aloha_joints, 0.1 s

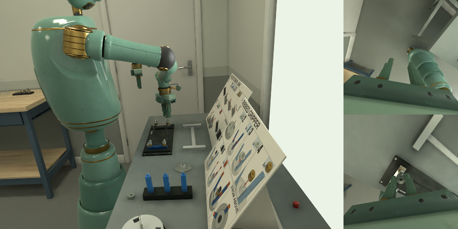R joints 78 4 -111 85 -126 80 -146, 386 22 81, 0 0 -100, 48 -88 0, 22. L joints 54 90 -75 123 101 -84 59, 301 422 172, 0 0 -100, 0 -100 0, 40. Torso joints 463. Base. Camera 126 -1168 508, 22 92 -33, 96 -26 -8
[0.946, 1.568, -1.306, 2.143, 1.762, -1.465, 1.035, 0.37, 1.369, 0.074, -1.940, 1.477, -2.192, 1.388, -2.542, 0.20, 0.463, 0.000, 0.000, 0.000]

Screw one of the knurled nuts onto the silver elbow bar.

[0.946, 1.568, -1.306, 2.143, 1.762, -1.465, 1.035, 0.37, 1.359, 0.071, -1.945, 1.464, -2.195, 1.378, -2.543, 0.00, 0.463, 0.000, 0.000, 0.000]
